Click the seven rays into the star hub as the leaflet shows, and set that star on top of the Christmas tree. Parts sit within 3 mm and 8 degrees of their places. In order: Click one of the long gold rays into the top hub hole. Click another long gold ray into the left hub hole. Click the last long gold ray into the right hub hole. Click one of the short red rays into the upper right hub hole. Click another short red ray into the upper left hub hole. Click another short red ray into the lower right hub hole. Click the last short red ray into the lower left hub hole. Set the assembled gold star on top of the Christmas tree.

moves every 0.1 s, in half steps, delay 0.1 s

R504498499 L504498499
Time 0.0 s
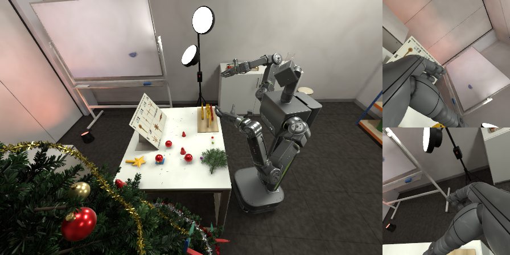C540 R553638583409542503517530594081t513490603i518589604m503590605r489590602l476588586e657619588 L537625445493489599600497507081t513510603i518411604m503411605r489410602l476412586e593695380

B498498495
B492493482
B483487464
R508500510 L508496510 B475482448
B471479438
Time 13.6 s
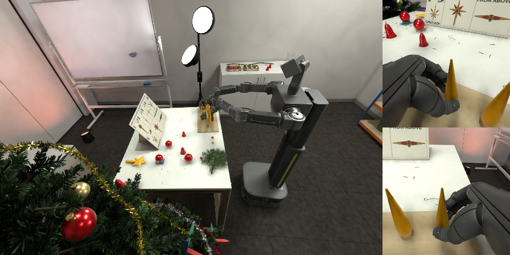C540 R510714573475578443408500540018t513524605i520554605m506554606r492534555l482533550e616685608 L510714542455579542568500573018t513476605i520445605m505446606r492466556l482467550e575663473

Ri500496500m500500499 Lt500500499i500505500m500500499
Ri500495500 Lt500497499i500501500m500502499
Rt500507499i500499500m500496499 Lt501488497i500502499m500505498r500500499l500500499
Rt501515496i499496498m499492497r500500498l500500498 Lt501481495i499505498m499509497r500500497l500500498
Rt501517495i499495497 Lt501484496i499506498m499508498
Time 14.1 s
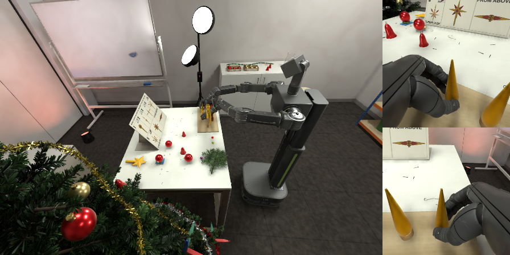C540 R510714573475578443408500540017t513524605i520552606m506554605r492534555l482533550e616685608 L510715542455579542568500573016t513475605i520446605m506447605r492466555l482467550e575663473

Rr500500497l501500498 Lm500508497l501500498
Rt501515496i499494498m500492497l501501498 Li499507498r500500498l501500498
Rr500500498 Lt501485495r500500498
Rm500491497r500500498l500500498 Lr500500498l500500498
Rt501515495i499493498r500500498l500500498 Lt501484494i499507497m499508496r500500498l500500498
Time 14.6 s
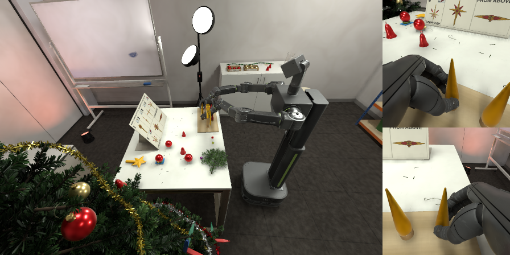C540 R510714573475579443408500540015t513526605i520552605m505554605r492534552l482534547e616685608 L510714542455579542568500573015t513474605i520447605m506447606r492466552l483467547e575663473

Rt501516495r500500498 Li499508497m499509496r500500498
Rm500491496r500500498l500500498 Lt501483494r500500498l500499498
Rr500501498 Lr500499498
R501494497t501517494m500490496l500501498 L501494497t502482494
R501484497i499493498r500501499 L501484497r500499499l500499499
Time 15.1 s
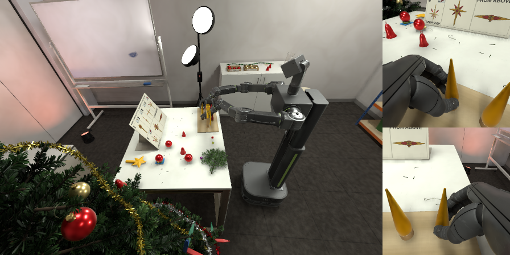C540 R510714573475579443408500540015t513526605i520552605m506554605r492534548l482534543e616685608 L510714542455579542568500573015t513474604i520447605m505447605r492466548l482466544e575663473

R503472497t501518494i499492498m499490496r500501499 L501472497m499510496r500499499
R503460497 L503460497t502481494
R509448490 L513452495508504499500i498509498
R518438475502500499500t501519493i498492497r499501499 L535446490523510497500t502481493i498509497r499499499
R527430461m500489495e497468510 L557446486536516498500
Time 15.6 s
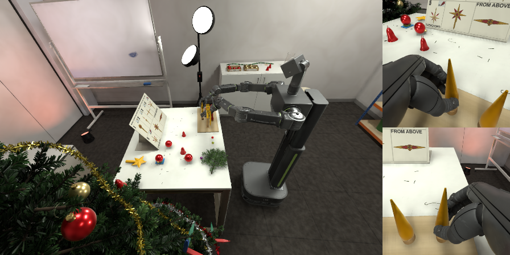C540 R511707573475579443408500540014t513526604i520552605m505554605r492535547l482535543e616683609 L511708542456577545570498572015t513474604i520447605m504447605r492465547l482465543e574660469

R534426450501498497500 L572446482544520497500
R536424445 L579452477549520498500
R537424442502498499500 L580458474551520497500e496520387
R534424441 L574464470551520497500
R533426437502498499500 L568470466551518497500
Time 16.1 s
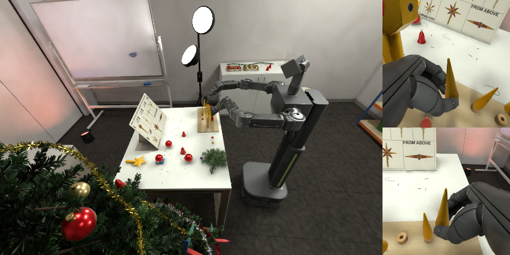C540 R516694564476579444408500540014t513526604i519552605m506554605r491536547l482535543e616677610 L524699539463562570577478560014t513474604i519446605m504447605r491464547l482465543e572660447

R529426432 L560474461551516497500e516562395
R528428431502500499500 L553478455553514498500e526586393
R527430429502500499500 L544480448554512500500e537606394
R526430429 L536482440554510500500e549610396
R526432429 L529482432553508503500t500482494i499510497m500511495e560610403
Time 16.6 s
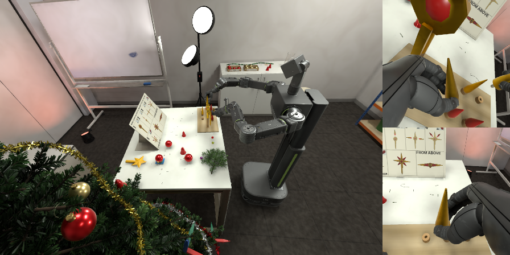C540 R522679549476580445408500539014t513526604i519552605m506554605r491536547l482535543e611671607 L535693531473532591582457539014t513474604i519446605m504448605r491464547l482465543e576675427

R524432430502498499500e469450471 L521482425553506503500e572606406
R521432429e474432472 L513478419553504503500e579596412
R519434430e478418472 L502476413555500502500e585590423
R517436429502498499500e478414468 L492472411555498502500e586580431
R515438429e478418461 L481470409555496502500e583574445
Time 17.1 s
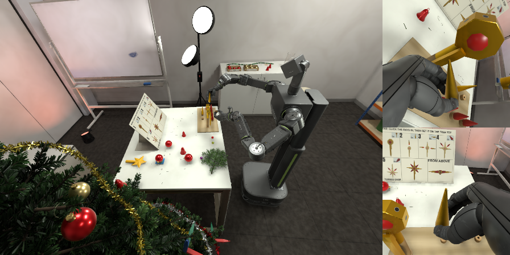C540 R525667537477581446408500539014t513526604i519552605m506554605r491536547l482535543e606658602 L537688518475502597582447522014t512474605i520447605m505448605r491464547l482465543e590693410

R510442427e480422454 L470466409555496504500e577566461
R505446427e477432449 L458464411553494503500e568564477
R497454423502498499500e476438441 L449460415553494503500e556562495
R490462422e476442434 L440460416555492502500e543560511
R488472434e480456439 L446466431546492501500e529550519
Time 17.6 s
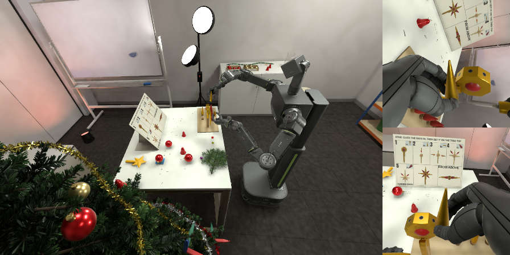C540 R526657522478582446407500538014t513526604i519552605m506554605r491536547l482535543e602644592 L530680501473468591582443504014t512474605i520447605m505448605r491464547l482465543e603704405

R491482456 L464478454530494501500t502481493e516534517
Le507518512
L496494495507496501500
hold
hold
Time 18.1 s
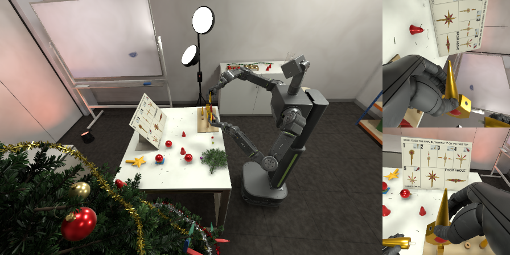C540 R524654515479582447407500538014t513526604i519552605m506554605r491536547l482535543e600641587 L523676493470453583582443497014t512474604i520447605m505448605r491464547l482465543e605709407

L503500501
hold
hold
hold
R504498505 L504498505
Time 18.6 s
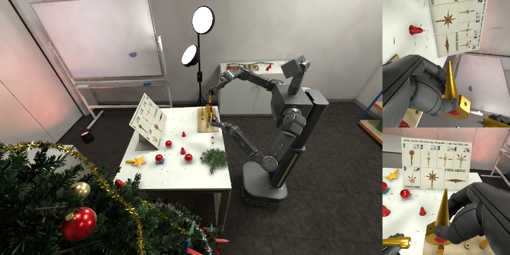C540 R524654515479582447407500537014t513526604i519552605m506554605r491536547l482535543e600641587 L523676493470453583582443498014t512474604i520447605m505448605r491464547l482465543e605710407

hold
hold
hold
hold
R490506502501500502500
R479512502501498504500
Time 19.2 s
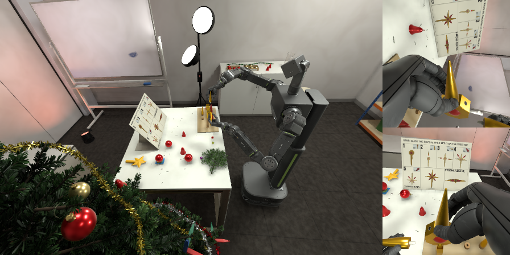C540 R523654515478582447407500537014t513526604i519552605m506554605r491536547l482535543e600641588 L524676494470453583582443498014t512474604i520447605m505448605r491464547l482465543e605710408

R473518502
R477520503
R487518501501498502500
R494516502
R501512502
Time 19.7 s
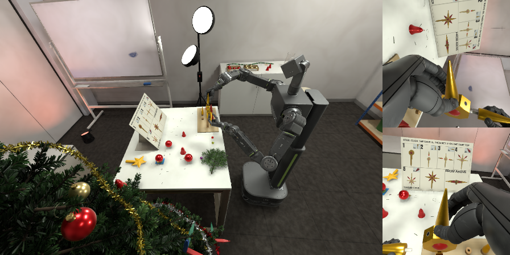C540 R519658516478582447407498536014t513526604i519552605m506554605r491536547l482535543e599644586 L523676494470453583582443498014t512474604i520447605m505448605r491464547l482465543e605710408

R503510501 Lt503481494
R503506501
hold
hold
hold
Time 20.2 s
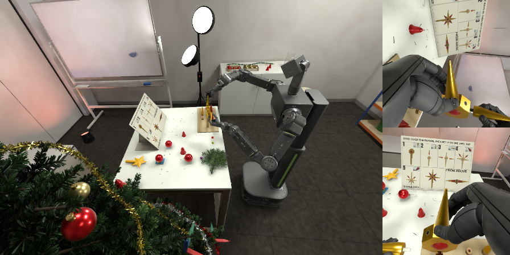C540 R519660516478582447407498536014t513526604i519552605m506554605r491536547l482535543e599644587 L523676494470453583582443498014t513475605i520447605m505448605r491464547l482465543e605710408

R503502501
R503506501
R503510501
R503510501
R503510501
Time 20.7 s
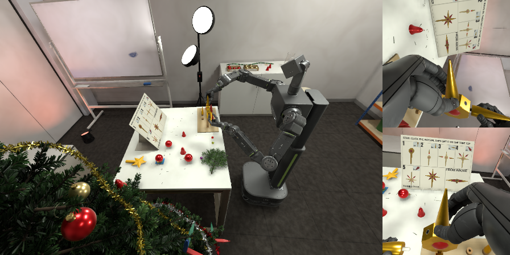C540 R519661516478582447407498536014t513526604i519552605m506554605r491536547l482535543e599645587 L523676494470453583582443498014t513475605i520447605m505448605r491464547l482465543e605710408

R503510501
hold
hold
R503500501
R503496501
R503494501t500518494i499492497m499488495
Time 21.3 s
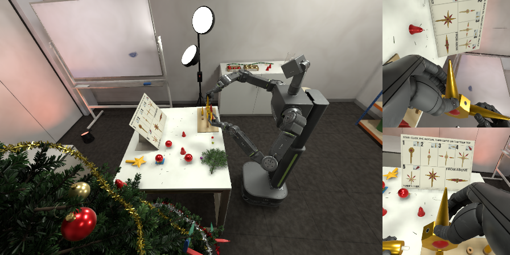C540 R519662516478582447407498536014t513526604i519552605m506553605r491536547l482535543e599646587 L524676494470453583582443498014t513475605i520447605m505448605r491464547l482465543e605710408

R503490501
hold
hold
hold
hold
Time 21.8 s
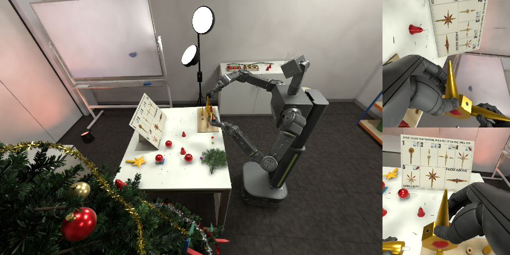C540 R519661516478582447407498536014t513525605i519552605m506553605r491536547l482535543e599645587 L524676494470453583582443498014t513475605i520447605m505448605r491464547l482465543e605710408

hold
R503502501t500514495i500495498m499491496
R503504501t500505499i500498500m500497499
R504504500t500499500i500501500m500501500
Rt500499500i499501500
Rt500499500i499502500m500502500 Lt501481493m500511494
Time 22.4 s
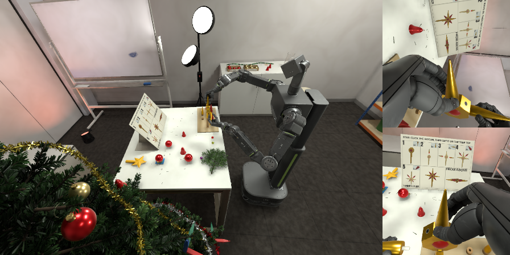C540 R519661516478582447407498536018t513523605i520553605m506555605r491536547l482535543e599645587 L523676494470453583582443498014t513475605i520447605m505448605r491464547l482465543e605710408

R503500501t500498500i500502500m500502500
Rt500494500i500506500m500506500r500499501l500500501
Ri500506500
Ri500505500r500499505l500499503
Rr500499504l501498505
